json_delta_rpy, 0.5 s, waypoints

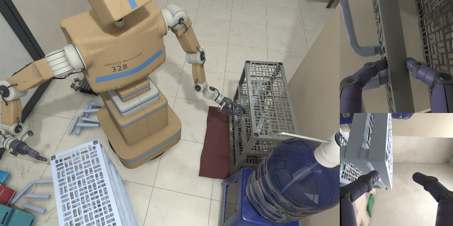R 229 -542 668, 83 56 1, 0 -1 100, 49, tips 0 -33 146, 0 33 146. L 456 509 422, 87 42 -25, -22 -10 -97, 22, tips 0 20 146, 0 -19 146. Camera 872 -267 1588, -47 29 -83, 54 84 -1

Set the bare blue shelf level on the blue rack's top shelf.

{"right": {"position": {"x": 0.2, "y": -0.2, "z": -0.2}, "thumb": {"thumb_x": 0.0, "thumb_y": -0.1, "thumb_z": 0.0}, "index": {"index_x": 0.0, "index_y": 0.1, "index_z": 0.0}}, "left": {"position": {"x": -7.3, "y": -7.1, "z": -0.4}, "rotation": {"roll": -0.1, "pitch": 0.3, "yaw": -5.2}, "grip": 0.06, "thumb": {"thumb_x": 0.0, "thumb_y": -18.1, "thumb_z": -7.2}, "index": {"index_x": 0.0, "index_y": 23.0, "index_z": -9.0}}}
